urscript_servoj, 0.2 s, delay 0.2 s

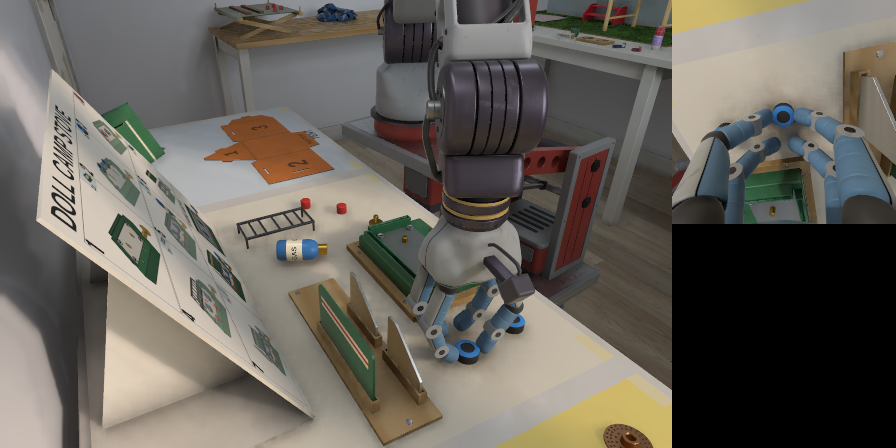R joints -54 44 91 0 45 71, 670 499 15, -1 0 -100, 96 -29 -1, 22, tips 18 -19 146, 18 19 146, -18 12 144, -18 -12 144. Torso joints 329. Base. Camera 985 760 393, -46 -73 -51, -84 55 -4
servoj([-0.9409, 0.7739, 1.5847, 0.0049, 0.7897, 1.2362])
rq_move(211)
set_thumb([0.018, -0.019, 0.146])
set_index([0.018, 0.019, 0.146])
set_middle([-0.018, 0.012, 0.144])
set_ring([-0.018, -0.012, 0.144])
set_torso([0.329])
set_base([0.000, 0.000, 0.0000])

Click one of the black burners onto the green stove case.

servoj([-0.9418, 0.6964, 1.6333, -0.0035, 0.8213, 1.4924])
rq_move(241)
set_thumb([0.018, -0.014, 0.145])
set_index([0.018, 0.012, 0.144])
